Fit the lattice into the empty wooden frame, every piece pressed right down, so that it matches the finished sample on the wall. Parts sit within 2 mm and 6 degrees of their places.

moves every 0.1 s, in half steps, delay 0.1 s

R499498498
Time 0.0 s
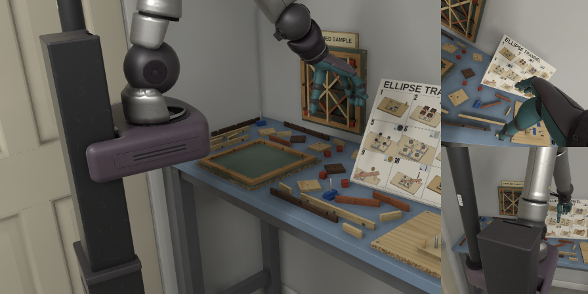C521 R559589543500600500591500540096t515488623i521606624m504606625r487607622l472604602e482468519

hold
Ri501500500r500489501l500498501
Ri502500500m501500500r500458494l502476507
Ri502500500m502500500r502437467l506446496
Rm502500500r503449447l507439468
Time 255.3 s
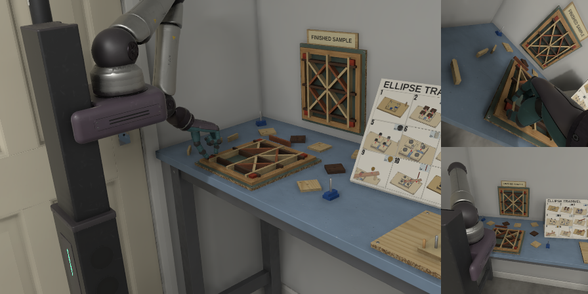C521 R480647634519598499581485556011t515529624i515565625m507544569r490540563l478539557e461523654

Rm499500505r500500502l501500502
R501494497m500500502r500500502
R501488497m500500501r500500502l500500501
R499482496
R498482497
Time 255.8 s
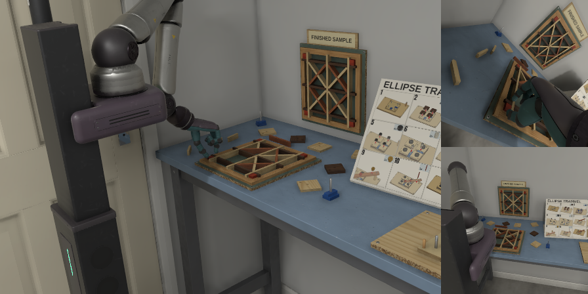C521 R480646634519598499581485556011t515529624i515565625m506543574r490540566l479539560e460522653

hold
R499494498
hold
hold
Rt500498500i500502500m500500501
Rt500490502i500512502m499501510
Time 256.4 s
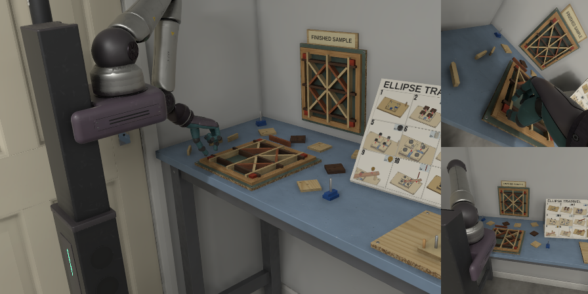C521 R480645634519598499581485556011t515529624i515565625m506543574r490540566l478539560e460520652

Rt500476502i502525502m498515535
Rt500466500i505533500m498537547
Rt500469497i505525497m499558538
Ri507516497m502544517
Rm502526502
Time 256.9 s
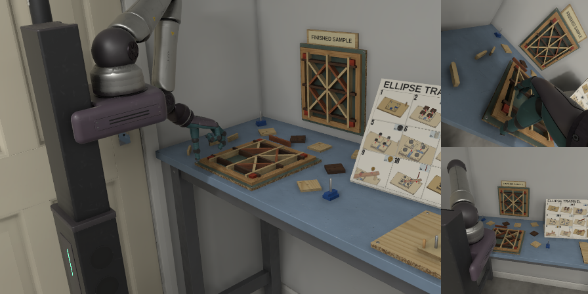C521 R480645634519598499581485556087t515492624i520601625m504588625r490540566l478539560e460520652

Rm502512499
hold
R502490499t500511501i500488501m500488500
R503472501m500488500
R518462512t500515501i500487500m500488500
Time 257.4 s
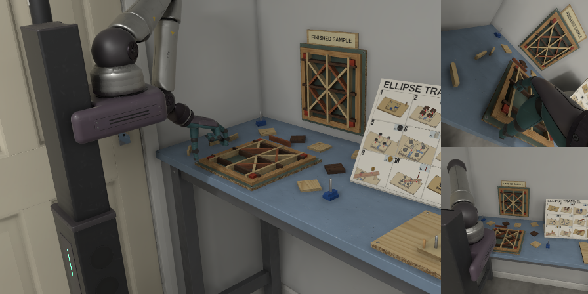C521 R480644634519598499581485556090t515494624i524598626m506598625r490540566l478539560e460519652

R541462530501500502500t500512500i500489500m500488500
R570472552t500513500i500488500m500488500
R594480570501500504500t500513500i500488500m500488500
R608488580t500512500i500488500m500488500
R614492583502500503500t500510500i500488500m500488500
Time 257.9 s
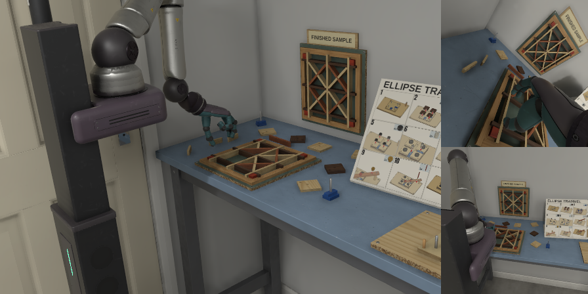C521 R492638643518598499582486556051t515513624i524580625m506580625r490540566l478539560e461507645

R614494583502500503500t500509500i500488500m500488500
R614496583502500503500t500509500i500488500m500489500
R614496583502500503500t500510500i500494500m500495500
R617496583502500503500t500503500i500499500m500499500
R618496581502502503500t501504499i499496499m500496499r500500499l501500499
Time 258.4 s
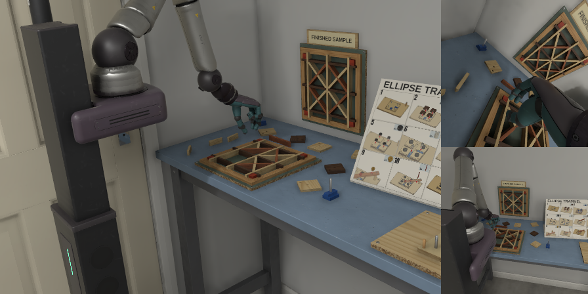C521 R516638661515599500582488556021t515528625i524564626m506565625r490540566l478539560e467504640

R620496577503502505500t500503500i500498500m500497500r500501500l501500500
R607502550504500509500t500505499i500497499m500498499l500500499
R581512507506500513500t501510498i499495499m500496499r500501498l500500498
R550524474506500513500t500501500i500501500m500501500r500500501l500500501
R525536469t500498501m500501501r500500501l500500501
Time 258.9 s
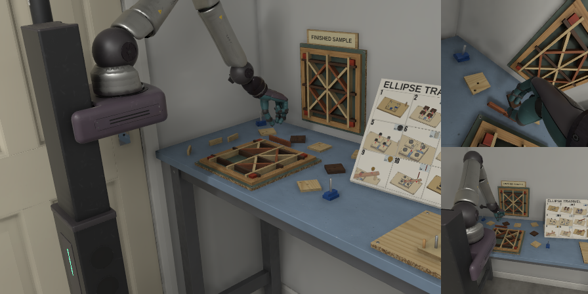C521 R537639672508600502583492555009t516535623i523559625m506561624r490541565l479539558e478509636

R510538482503500505500
R501534494
R499522498
hold
R498504497
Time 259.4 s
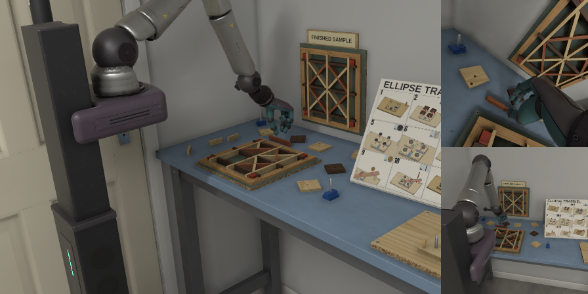C521 R539646669505600504583494555016t515532624i524563625m506563625r490541566l478539560e487514631

hold
hold
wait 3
R500506500
R499516503500502500500
R498526504
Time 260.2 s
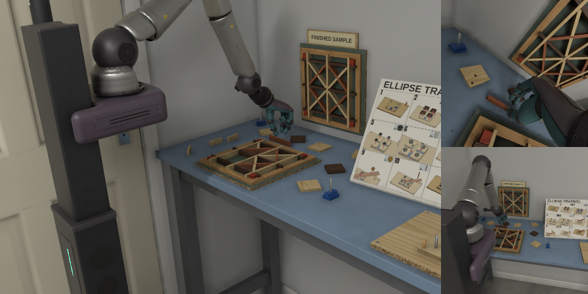C521 R539647669505600504583494555016t515532624i524563625m506563625r490541566l478539560e487515631

R498532501t500505500i500496500m500495500
R499530498
R499524498t500505500i500495500m500494500
R499514498t500505500i500495500m500494500
R499506498t500505500i500495500m500494500
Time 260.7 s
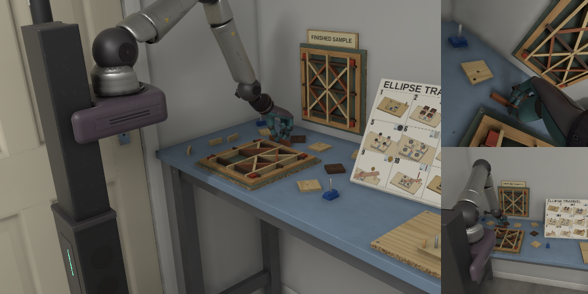C521 R539653670505600503584494554006t515536625i524558625m506557626r490541566l478539560e488520633

Rt499500500i500495500m500499499
Rt500505498i499498499m500497498
Rt501511496i499496498m499495497r500500497l501500498
Rt502518493i498495497m499492496
Ri498493497r500500497l501501497
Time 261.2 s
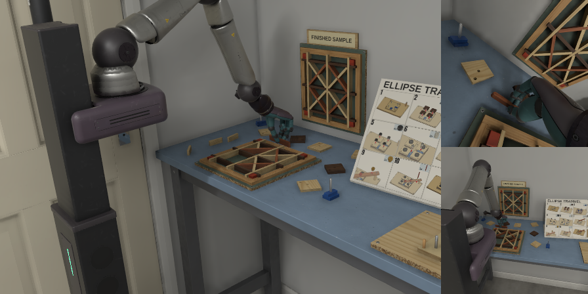C521 R539653670505600503584494554003t515538624i524556625m506555625r490541565l479539559e488521634

R501496497r500500497l501501497
R499480498r500500497
R497460495t501515495i499492497r500500497l500500498
R487436487500504500500r500500497l500500498
R472422473500512500500
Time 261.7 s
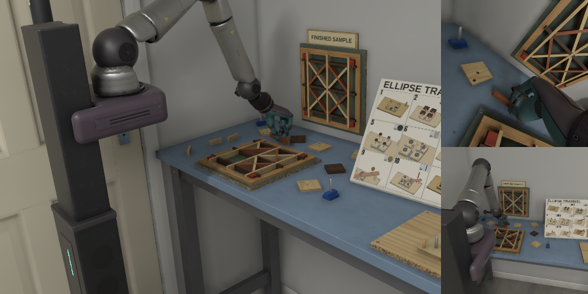C521 R539650670505600504584494554002t515539624i523556625m506555625r490541561l479540555e487519633

R447428451500524500500r500501497l500501498
R422444429500536500500
R405466414500544500500
R400482406500550500500r500501498l500501498
R399494404500550500500
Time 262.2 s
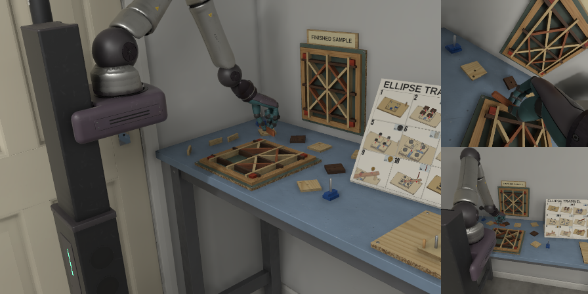C521 R525638658506600503593494535002t515539624i524556625m506555625r490541557l478541552e474505636

R400498403498552501500
R405500402497550499500
R411500405497550499500
R427504414499546498500
R447510427500540500500
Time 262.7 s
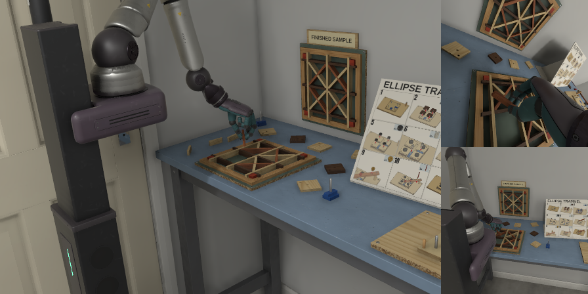C521 R506637639506600500600494500002t515539624i524556625m506555625r490542556l478542551e458502643

R469526449500528500500
R484538468498516501500
R493538483498508501500
R497530492
hold
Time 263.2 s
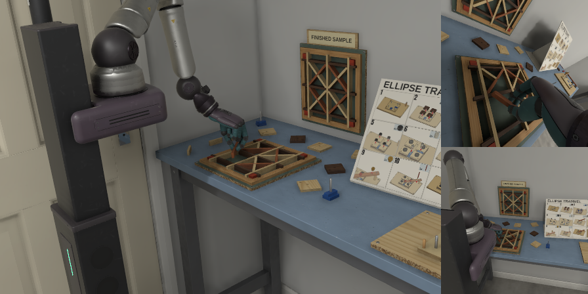C521 R500643631506600499598494484002t515539624i524556625m506555625r490542556l478542551e456507647

R499508498
hold
hold
hold
R501502497496492501500
R502504496491486501500
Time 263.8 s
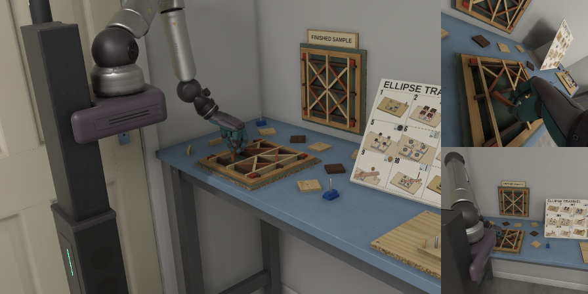C521 R500645631506600499598494484002t515539624i524556625m506555625r490542556l478542551e457510648

R502504496491488501500
hold
R501506497
R501510497
R500510500
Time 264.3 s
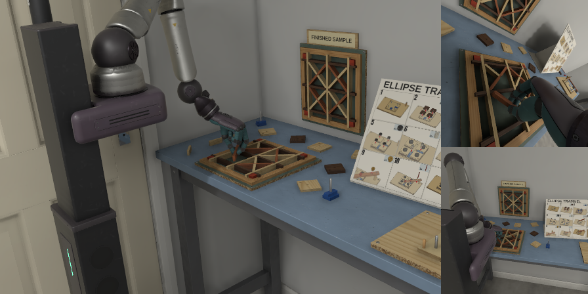C521 R500646630506600495599494490002t515539624i524556625m506555625r490542556l478542551e457511649

R501506504
R499502503504500499500
R499502498509500499500
R499504496512500500500
R499506496512498500500
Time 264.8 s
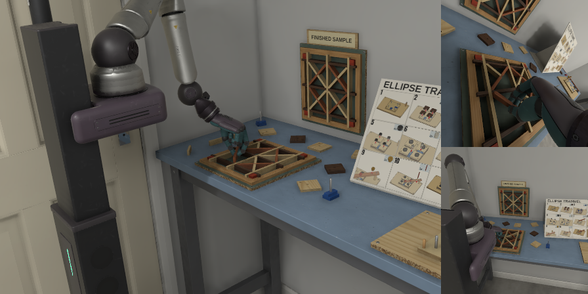C521 R500647631506600496599494490002t515539624i524556625m506555625r490542556l478542551e458512650

R499504496509500499500
hold
hold
hold
hold
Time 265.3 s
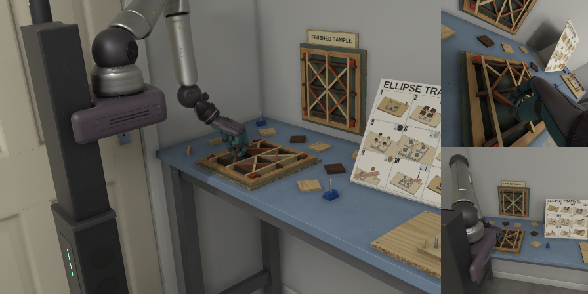C521 R500648631507600502599494489002t515539624i524556625m506555625r490542556l478542551e462513648

R501498497t501511496i499494498m500495498r500501500
Rt500504499i500498499m500498499
Rt500499500i500501500m500501500r500499500
Rt500497500i500503500m500503500r500499500
Rt500495500i500505500m500505500
Rt500494500i500506500m500506500r500499504l500499504
Rt500496500i500503500m500504500l500499503
Rr500499507l501498506
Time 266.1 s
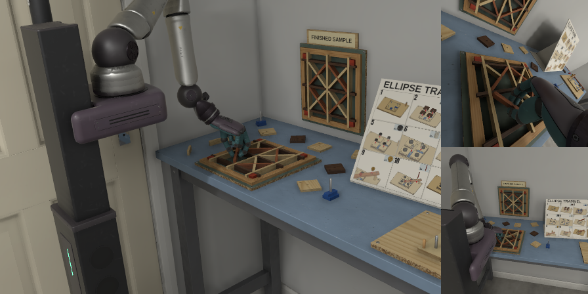C521 R501648631507600502599494489014t514532625i524562625m506561625r491541558l478541553e462513648

Rl500500503
Rr500500504l500500503
Rl500500502
Rr500500502l501499503
R499496498l500500501
R499484498l500500501
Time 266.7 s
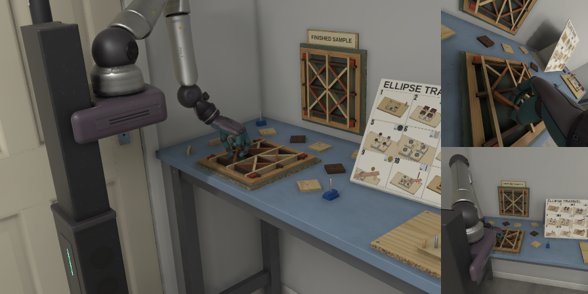C521 R501648631507600502599494489015t515531624i524562625m506562625r491540565l479539559e462513648

R498470497501500502500l500500501
R493464500500504512500
R485470503500510522500
R483488507499510524500
R483504507500508522500
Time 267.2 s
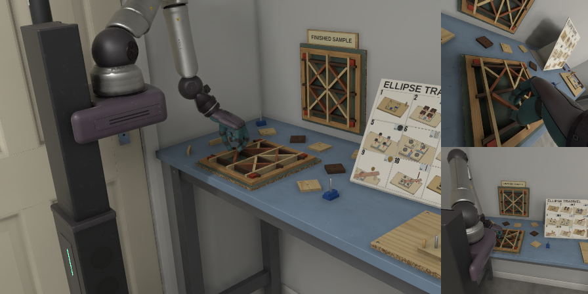C521 R499643631500600502599501486015t515531624i524562625m506562625r491540566l478539560e461506645

R489514502
R496518498
R498522497
R499522498
R499524498
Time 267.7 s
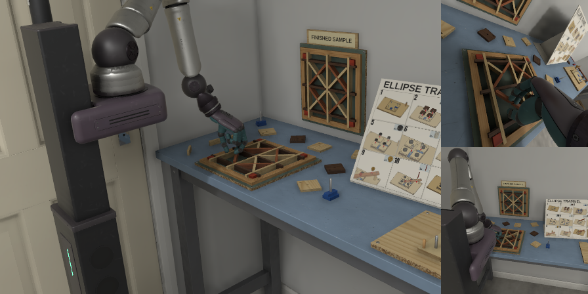C521 R497646632492600502598508484015t515531624i524561625m506562625r491540566l478539560e461505644

R498524497
R498518497i500502501
hold
hold
R495494496i501505502m501503501
R496474498499498503500t500498500i501508503m501506502
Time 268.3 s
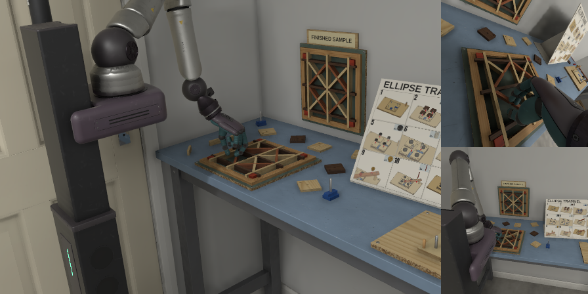C521 R498648632493600502598507484013t515531624i523559624m506560624r491540566l478539560e463508645

R503454508498490501500i501509502m501506501
R510440522500480500500i500503500m500502500
R514448536501468497500i500499499
R516464547501458497500i500497499
R521482553501452497500
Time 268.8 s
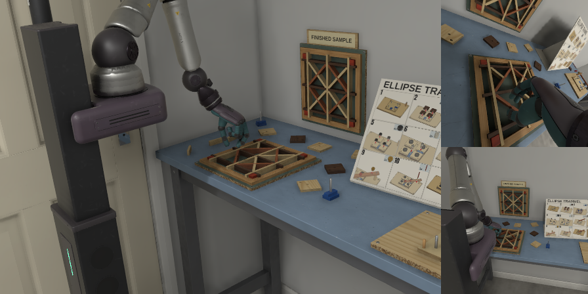C521 R498640635493600501599507493021t514530624i524566626m507565626r491540566l478539560e458500641

R521492558501450497500m500499500
R520496559501450497500
R518496557502450496500
R518498557502450496500
R518498557503450498500
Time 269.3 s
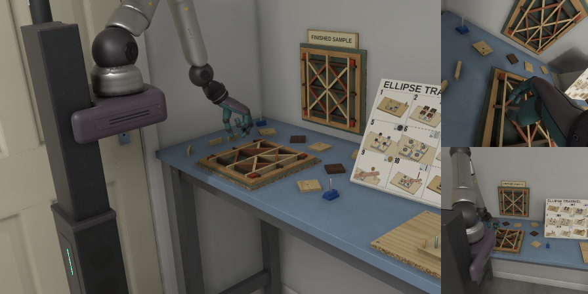C521 R503638647495600498596505528020t514530624i524564626m507564625r491540566l478539560e463498637

R518498557503450498500
R518498557503450498500
R520498556503450498500
R518498557503450498500
R517498556502450499500
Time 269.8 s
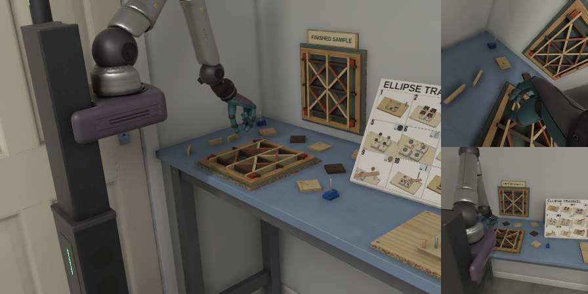C521 R507637660497600498580503560020t514530624i524564626m507564625r491540566l478539560e473499631

R515498552503450498500
R513498549503452498500
R510498544503450498500
R505498540503450498500
R501498535504450499500
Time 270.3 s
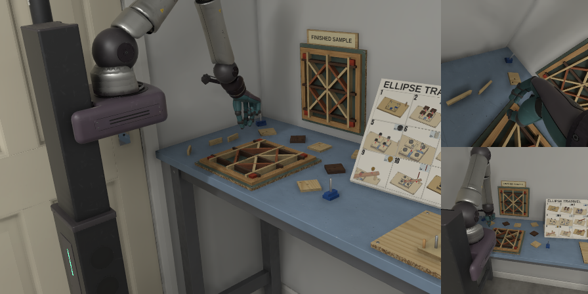C521 R510637671499600499554501584020t514530624i524564626m507564625r491540566l478539560e484502622

R497498528504450499500
R492498524504450499500
R489498519504450499500
R485498517503450501500
R487498516504452499500
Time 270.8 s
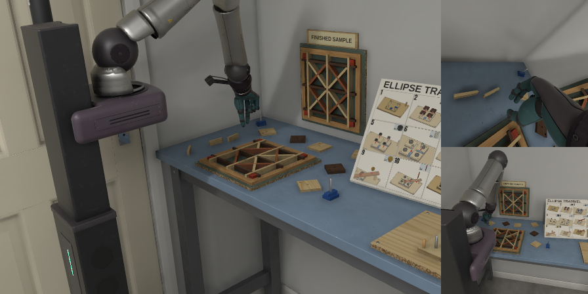C521 R509638678500600500520499598020t514530624i524564626m507564625r491540566l478539560e500510606

R487496516504452499500
R487496516504452499500
R487496516504450499500
R487496516504450499500
R484496515504450502500
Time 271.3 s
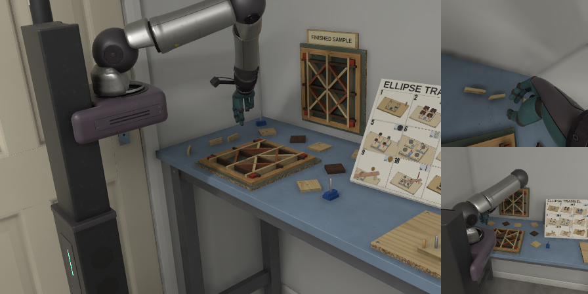C521 R506638682500600502485498599020t514530624i524564626m507564625r491540566l478539560e514534583

R482498517504450502500
R482498517504450502500
R482502517503450501500
R482504517503450501500
R484510515501454502500
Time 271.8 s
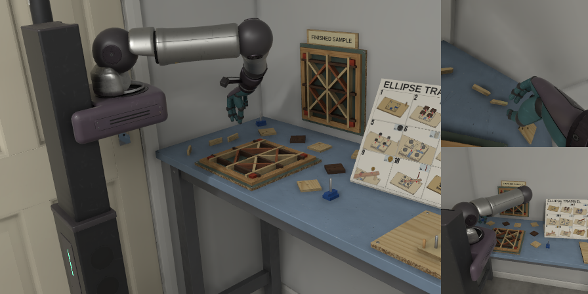C521 R503637685498600504451495587020t514530624i524564626m507564625r491540566l478539560e516553579

R485516514501460502500
R489526509501472502500
R492534505501482502500
R494534502500490500500
R497528499
